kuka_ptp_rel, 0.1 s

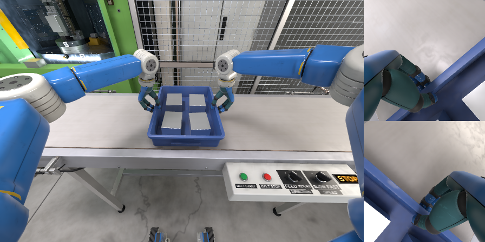R joints 101 52 -99 80 106 -81 134, 640 -162 65, 1 50 -87, -1 -87 -50, 8, tips 16 35 124, 18 58 125, 4 58 126. L joints 87 46 -74 76 90 -95 137, 643 123 65, 0 -50 -87, -2 -87 50, 8, tips 17 -35 124, 22 -58 127, 5 -58 126. Torso joints 555. Base. Head 0 43. Camera 139 0 451, 73 0 -68, 0 -100 0

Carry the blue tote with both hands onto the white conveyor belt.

R: PTP_REL {A1 0.01, A2 0.07, A3 0.01, A4 -0.12, A5 0.04, A6 -0.09, A7 -0.18}
R: GRIP(42.9)
R: SET_thumb({thumb_x -0.2, thumb_y -16.2, thumb_z -0.1})
R: SET_index({index_x 1.8, index_y 9.2, index_z -0.4})
R: SET_middle({middle_x 0.0, middle_y 13.9, middle_z 0.0})
L: PTP_REL {A1 -0.03, A2 0.12, A3 0.01, A4 -0.09, A5 0.02, A6 -0.02, A7 -0.21}
L: GRIP(44.1)
L: SET_thumb({thumb_x -0.2, thumb_y 15.3, thumb_z -0.1})
L: SET_index({index_x -1.1, index_y -13.8, index_z -0.3})
L: SET_middle({middle_x -0.8, middle_y -7.8, middle_z -0.2})
